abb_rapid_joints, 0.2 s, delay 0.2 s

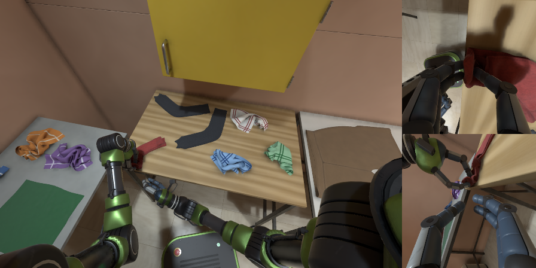R joints -49 -3 66 163 -56 -15, 423 194 806, 71 69 -14, 24 -43 -87, 14, tips 0 -16 146, 12 15 147, -12 16 146. L joints 7 7 99 13 -81 153, 526 266 803, -19 7 -98, 92 -34 -20, 12, tips 0 14 144, 12 -15 146, -12 -15 146. Torso joints 600. Base. Head -9 54. Camera 104 -10 1595, 57 -9 -81, -15 -99 0
T_ROB_R: MoveAbsJ [-48.9,-3.1,66.0,163.3,-56.0,-15.2], vmax, fine, tool0;
T_ROB_R: g_MoveTo 14.2;
T_ROB_R: Set_thumb [0.0,-16.1,145.5];
T_ROB_R: Set_index [11.5,15.0,146.6];
T_ROB_R: Set_middle [-11.5,15.5,146.5];
T_ROB_L: MoveAbsJ [7.2,7.3,99.4,13.0,-81.1,153.2], vmax, fine, tool0;
T_ROB_L: g_MoveTo 12.2;
T_ROB_L: Set_thumb [0.0,14.4,144.4];
T_ROB_L: Set_index [11.5,-15.0,146.2];
T_ROB_L: Set_middle [-11.5,-14.8,145.8];
Set_torso [599.7];
Set_base [0.0,0.0,0.0];
Set_head [-8.7,54.5];

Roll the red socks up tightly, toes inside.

T_ROB_R: MoveAbsJ [-48.9,-3.0,66.0,163.3,-56.0,-15.1], vmax, fine, tool0;
T_ROB_R: g_MoveTo 14.4;
T_ROB_R: Set_thumb [0.0,-16.0,146.0];
T_ROB_R: Set_index [11.5,15.0,146.8];
T_ROB_R: Set_middle [-11.5,15.2,146.4];
T_ROB_L: MoveAbsJ [4.3,14.5,90.1,6.9,-89.6,156.0], vmax, fine, tool0;
T_ROB_L: g_MoveTo 17.6;
T_ROB_L: Set_thumb [0.0,19.1,146.9];
T_ROB_L: Set_index [11.5,-15.7,146.4];
T_ROB_L: Set_middle [-11.5,-15.6,146.1];
Set_base [0.0,0.1,0.0];
Set_head [-8.7,54.4];
